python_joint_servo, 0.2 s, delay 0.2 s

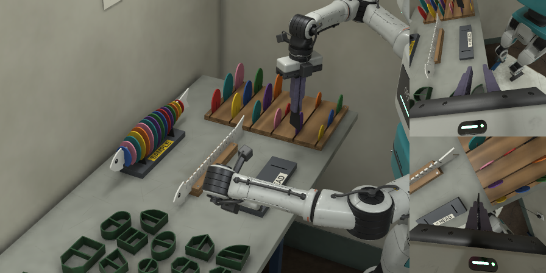R joints 104 68 -95 120 -82 95 -67, 380 -299 1006, -1 -1 -100, -88 -48 1, 3. L joints 87 39 -87 60 133 -92 -93, 516 170 1011, -29 -65 -71, -91 40 0, 30. Torso joints 384. Base. Camera 563 1424 2007, 4 -84 -54, -100 -5 0
right.servo_j([1.813, 1.183, -1.657, 2.089, -1.423, 1.654, -1.167])
right.gripper.move(0.003)
left.servo_j([1.520, 0.688, -1.521, 1.044, 2.313, -1.611, -1.618])
left.gripper.move(0.030)
torso.move(0.384)
base.move(0.000, 0.000, 0.000)

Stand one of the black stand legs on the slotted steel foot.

right.servo_j([1.736, 0.897, -1.667, 1.995, -1.464, 1.559, -1.506])
right.gripper.move(0.000)
left.servo_j([1.516, 0.688, -1.522, 1.044, 2.313, -1.609, -1.620])
torso.move(0.386)
